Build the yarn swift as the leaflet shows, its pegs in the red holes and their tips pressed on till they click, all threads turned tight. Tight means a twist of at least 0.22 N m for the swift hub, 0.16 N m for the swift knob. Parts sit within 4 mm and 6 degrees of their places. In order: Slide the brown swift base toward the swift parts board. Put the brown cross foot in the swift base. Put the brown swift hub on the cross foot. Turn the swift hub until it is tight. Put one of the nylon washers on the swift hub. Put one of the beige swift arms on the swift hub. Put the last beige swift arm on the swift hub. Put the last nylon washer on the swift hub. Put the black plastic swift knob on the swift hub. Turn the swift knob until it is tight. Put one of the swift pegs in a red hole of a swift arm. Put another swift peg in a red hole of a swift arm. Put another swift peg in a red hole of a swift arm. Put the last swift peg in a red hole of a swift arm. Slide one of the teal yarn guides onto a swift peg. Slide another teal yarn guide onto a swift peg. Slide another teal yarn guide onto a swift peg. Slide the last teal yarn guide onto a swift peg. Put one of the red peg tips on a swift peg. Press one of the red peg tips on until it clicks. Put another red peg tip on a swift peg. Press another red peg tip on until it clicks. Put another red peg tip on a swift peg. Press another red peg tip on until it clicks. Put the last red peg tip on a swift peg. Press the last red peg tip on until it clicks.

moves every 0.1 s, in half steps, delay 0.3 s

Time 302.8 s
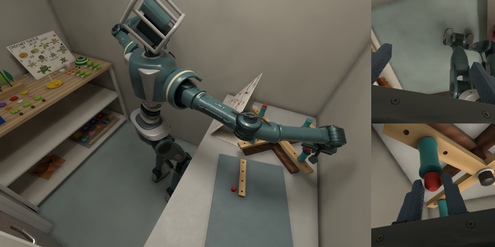C546 R641673375520590540411500545031e555621363 L455632570500600500561500421110e388610573

R500474500498500502500
R500478498491500506500
R500492498483500507500
R500500498475500511500
R498502498470500516500
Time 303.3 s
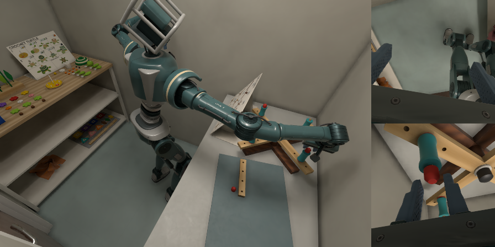C546 R641669374519590539411500545030e555620364 L455632570500600500561500421110e388610573

R498500498466500516500
R499498496466500516500
R499498496472500513500
R500498498476500513500
R500500498485500507500
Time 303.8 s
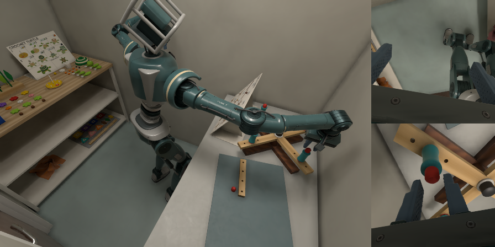C546 R640669374506599511411500545030e562619372 L455632570500600500561500421110e388610573

hold
hold
R500500500500500500470
R500500500
hold
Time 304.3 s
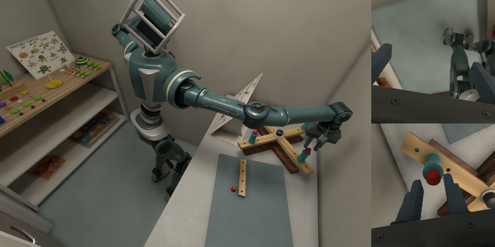C546 R640669373500600500411500545030e565618376 L455632570500600500561500421110e388610573

hold
hold
hold
hold
R500506500502500502500
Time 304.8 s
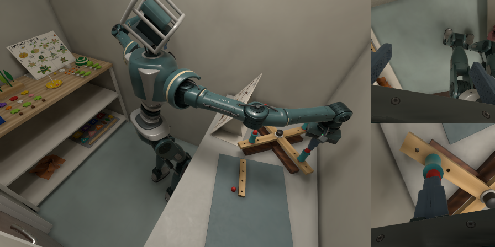C546 R640669373500600500411500545000e565618376 L455632570500600500561500421110e388610573

R502514498
R503518495506500501500
R501518494509500503500
R501518496507500503500
R502520500504500501500
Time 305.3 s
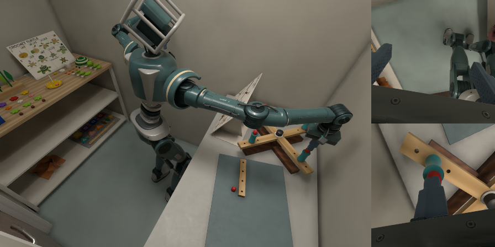C546 R640671373500600501411499545000e565619377 L455632570500600500561500421110e388610573

R502526500
R500528500
R500522502
hold
hold
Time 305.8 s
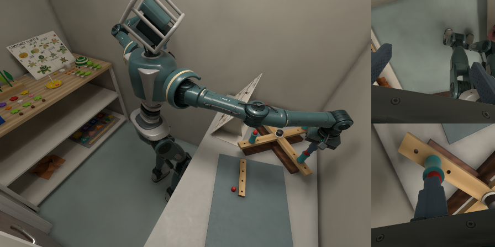C546 R640674372499600506411497545000e567620379 L454632570500600500561500421110e388610573

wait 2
R502510502
R502498502
R500486502
R496476501
R485468495500492500500
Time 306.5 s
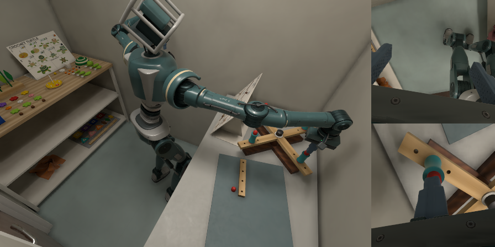C546 R640674372499600506411497545000e567620379 L454632570500600500561500421110e388610573

R472470489502482498536
R448480483504468497500
R427488477506454497500
R414496475506448499500
R410502474506446499500
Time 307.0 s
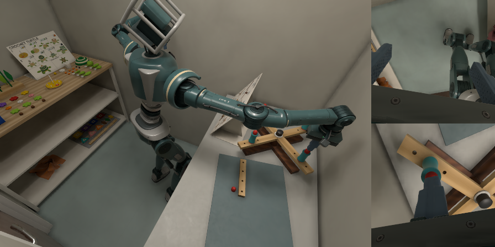C546 R637667371499600506408496539000e563618373 L455632570500600500561500421110e388610573

R410510474508444499500e422512439 Le500498500
R409514472508444501500
R410518474509444503500
R411518471507444503500
R411522471506444501500
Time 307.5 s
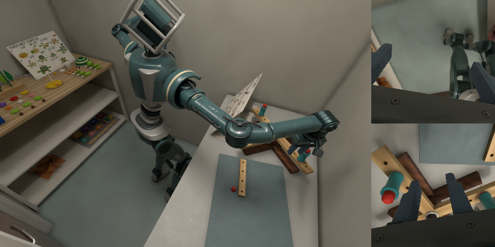C546 R615666364497599510400498493036e543620353 L455632570500600500561500421110e388610573

R412524473507446503500e428512474
R412528473507446503500e433514480
R414532473507446503500e434510484
R414538473507448503500e430506486
R416542473505450505500e437506491
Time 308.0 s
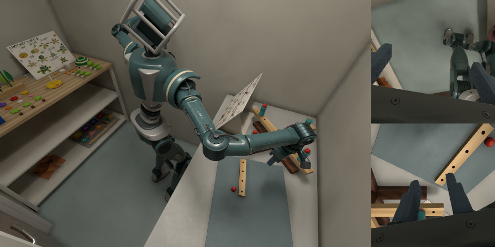C546 R591672357489599512418498443036e522623343 L455632570500600500561500421110e388610573

R418548472503450506500e442506494
R424556473503452506500
R431566476503458504500
R443572480503466504500
R465566488502478502500e482512501
